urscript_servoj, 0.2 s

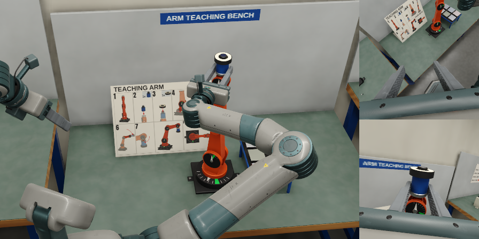R joints -4 119 12 125 24 -75 101, 607 -600 1224, 78 -62 0, -62 -78 0, 43. L joints 134 19 -59 102 -63 96 -126, 380 -38 1308, 37 -40 -84, -73 -68 0, 76. Torso joints 549. Base. Camera -640 -82 2114, 74 -22 -64, -28 -96 1
servoj([-0.0692, 2.0711, 0.2024, 2.1823, 0.4263, -1.3131, 1.7628]) # right
rq_move(169) # right
servoj([2.3332, 0.3324, -1.0332, 1.7882, -1.0976, 1.6768, -2.1958]) # left
rq_move(103) # left
set_torso([0.549])
set_base([0.000, 0.000, 0.0000])

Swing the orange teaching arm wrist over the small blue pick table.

servoj([0.1714, 1.9242, 0.0467, 2.1737, 0.4007, -1.0491, 1.5895]) # right
rq_move(189) # right
servoj([2.3330, 0.3317, -1.0343, 1.7880, -1.0984, 1.6771, -2.1959]) # left
set_base([0.000, 0.000, -0.0001])
